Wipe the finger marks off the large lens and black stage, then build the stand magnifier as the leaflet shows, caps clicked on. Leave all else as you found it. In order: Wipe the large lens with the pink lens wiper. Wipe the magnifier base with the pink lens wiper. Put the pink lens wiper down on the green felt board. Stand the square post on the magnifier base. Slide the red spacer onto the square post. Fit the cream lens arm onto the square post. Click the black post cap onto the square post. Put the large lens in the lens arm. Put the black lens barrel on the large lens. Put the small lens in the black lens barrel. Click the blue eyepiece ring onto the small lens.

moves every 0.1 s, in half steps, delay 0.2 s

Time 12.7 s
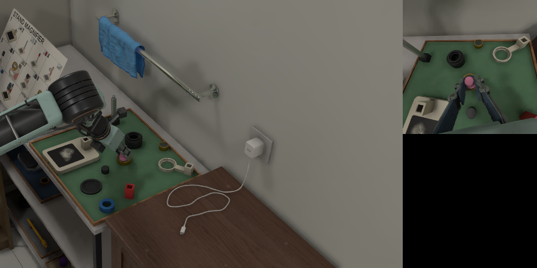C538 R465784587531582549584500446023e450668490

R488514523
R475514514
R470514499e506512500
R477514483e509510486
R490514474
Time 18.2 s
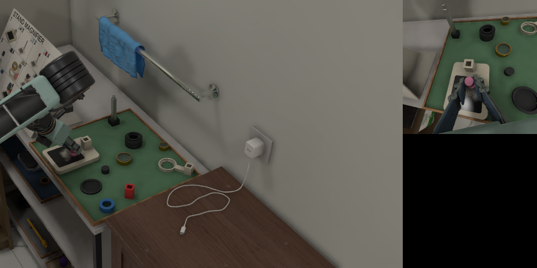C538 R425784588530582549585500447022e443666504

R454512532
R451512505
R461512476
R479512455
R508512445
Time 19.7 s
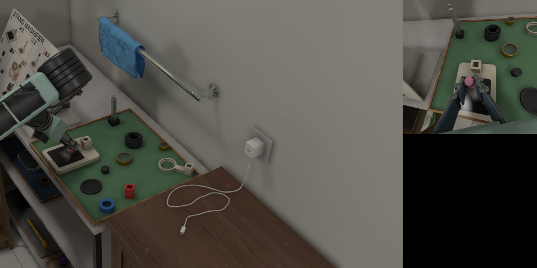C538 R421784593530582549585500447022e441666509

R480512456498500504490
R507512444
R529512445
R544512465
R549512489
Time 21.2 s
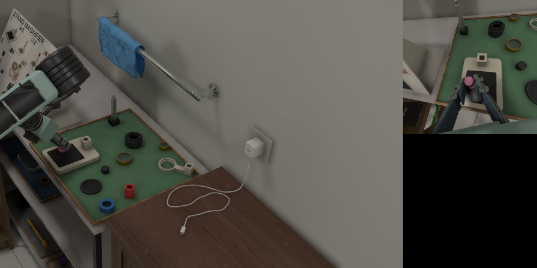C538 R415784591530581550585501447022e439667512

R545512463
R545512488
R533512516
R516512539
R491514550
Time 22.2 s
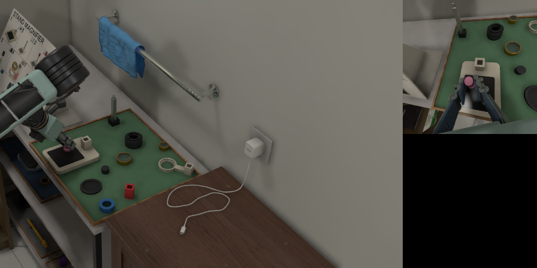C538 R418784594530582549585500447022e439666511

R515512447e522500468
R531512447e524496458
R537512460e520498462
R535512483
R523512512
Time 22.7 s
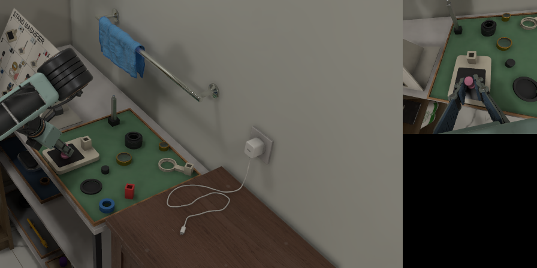C538 R420784584530581550585501447022e441665506

R511514531
R502514527
hold
hold
hold
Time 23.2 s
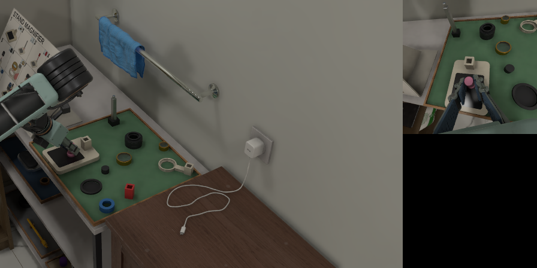C538 R423784587530582549585501447022e442665505

R502500499
R500484503
R489464515498498501500
R472454529500494500500
R452472552500488500500
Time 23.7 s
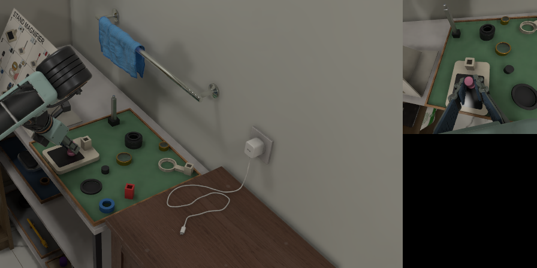C538 R423782588530582548585501447022e441663505

R437500568500486500500
R430518574500484500500
R433526569502486499500e483546565
R459540544502490499500
R482552519
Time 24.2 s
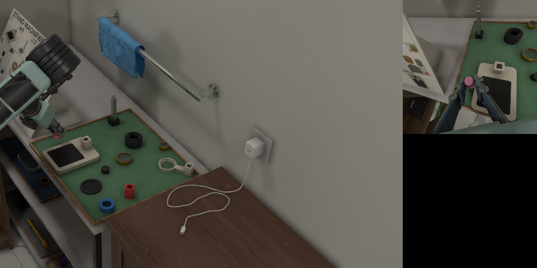C538 R408779604524583551590500457022e433662515

R495542504501498502500
R500524500
R502512499
hold
hold
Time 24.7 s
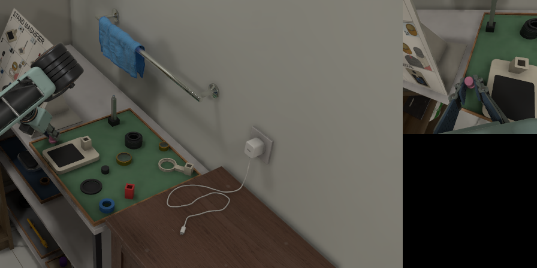C538 R404788608522582553592501460020e433672523

R501506502
hold
R501502502
R501500502500500500513
hold
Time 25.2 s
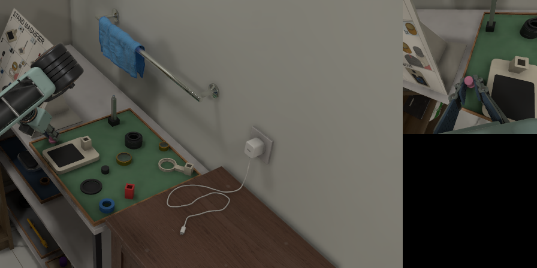C538 R404788608522582552592500460020e433672523

hold
hold
R500496500
R500486500
R502476499
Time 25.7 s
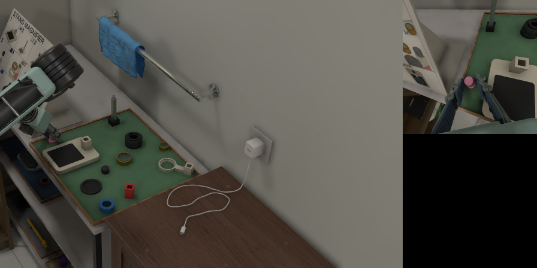C538 R404788608522582552592500460034e433672523

R502464499
R503454500
R508444506500504500500
R517442514500508500500
R542458530500516500500e492482494
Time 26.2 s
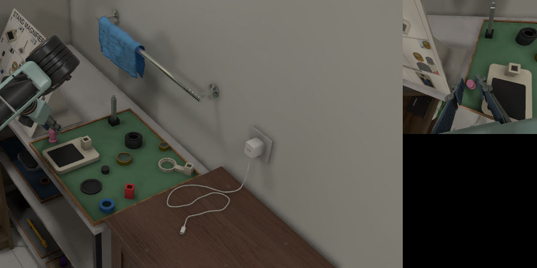C538 R405779608522582552592500460034e431666520

R568480544500526500500e498510510
R578496554500530500500e498526523
R580498555502530499497e498532528
R581500554503532497500
R580502552503530497500
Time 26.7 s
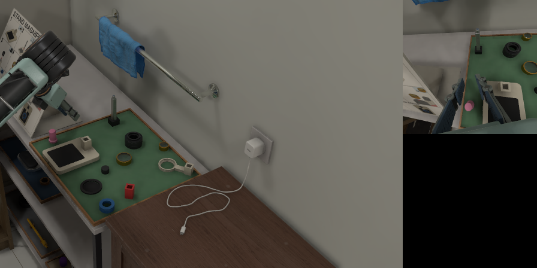C538 R420771618532582547582501442034e429663520

R576502551500528497500
R565500544500526497500
R547500533503520497500
R530502519503512497500
R514500507
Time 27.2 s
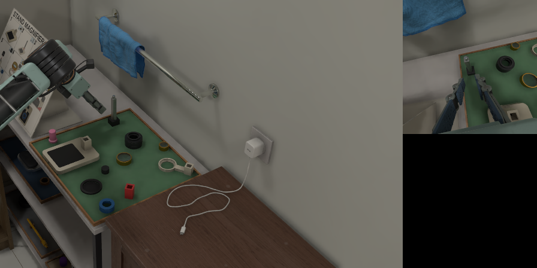C538 R439771631545582537564500423031e427673529

hold
R500500500
hold
hold
hold
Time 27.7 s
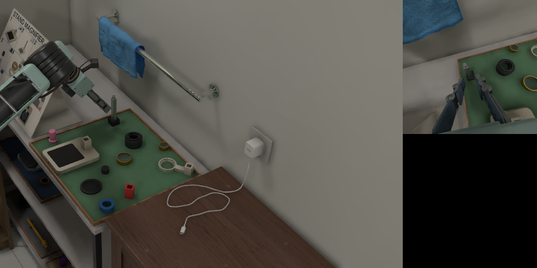C538 R442771633546581536561500421031e426676531

hold
R505508506500500500497
R516516512
R527528522500498500500
R532532525
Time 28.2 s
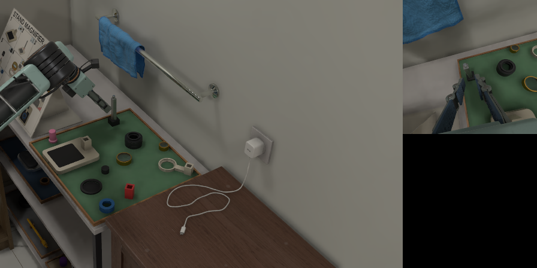C538 R443772634546581536561500421028e426676532

R530530522
R522520516
R509508508
R501502502500500500500
R500500500
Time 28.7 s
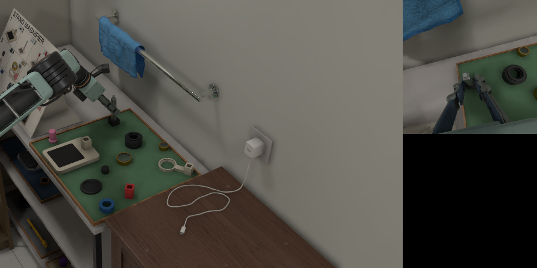C538 R450779639546581537562500421028e427685535

R500500500500500500480
hold
hold
hold
hold
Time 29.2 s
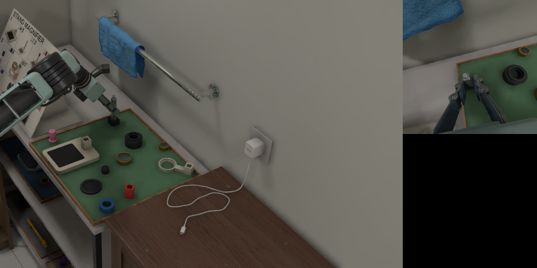C538 R450779639546581537562500421015e427685535

hold
hold
hold
R500488500
R500474500
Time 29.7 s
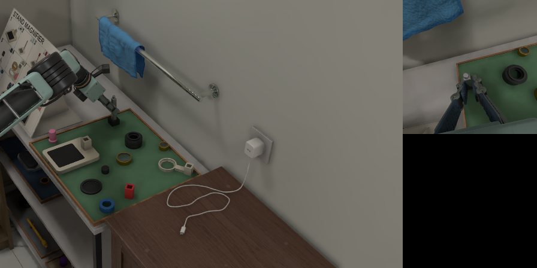C538 R450779639546581537562500421013e427685535

R502456499
R499448493
R493448464e515452466
R486458435
R483470417
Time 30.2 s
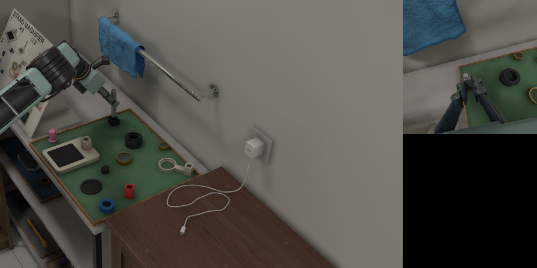C538 R449770638546581537562500422013e427680533

R481478408498502501500
R481482405
R480484406498502501500
R480486414e504452446
R483488422
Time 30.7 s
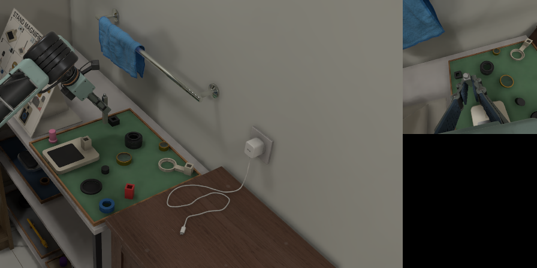C538 R445762614546581537562501421013e431662518

R488492444498502501500
R493496464
R497500484
R499500496
hold
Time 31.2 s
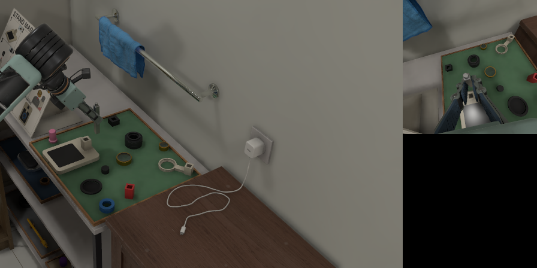C538 R441760599546581536561501421013e431652507

hold
hold
hold
hold
R493502498
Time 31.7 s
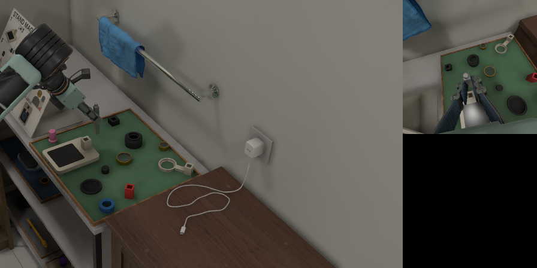C538 R441760598546581536561501421013e431652506

R483506499
R470512497
R464518495
R466516495
R477512498
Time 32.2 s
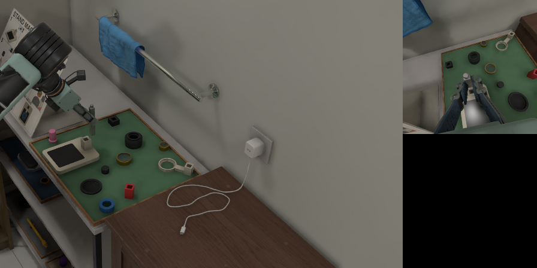C538 R437762598546581536561501421013e430652508

R489510499
R497510500
R500508500
R500508500
R500508500
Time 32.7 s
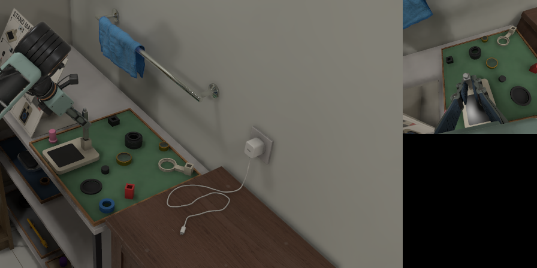C538 R432765598546581536561501421013e429653511

R500510500
R500508500
hold
hold
hold
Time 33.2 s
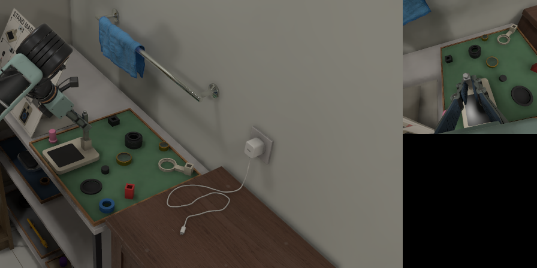C538 R432768598546581536561501421013e430655512

R500506500
R500514500
R500526500
R498534501
R498530501
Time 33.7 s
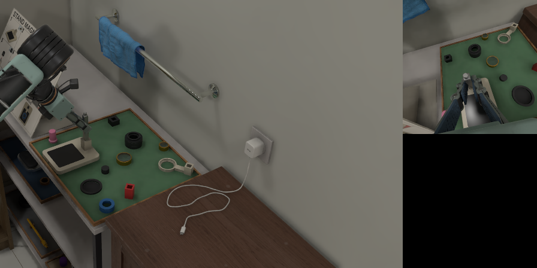C538 R432770598546581536561501421013e430656513

R500518500
R500508500
hold
hold
hold
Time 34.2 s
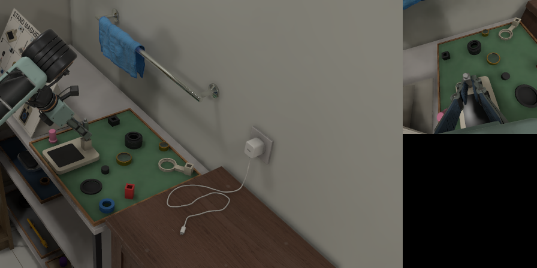C538 R432775598546581536561501421013e431660516

R500500500500500500511
hold
hold
hold
R500498500
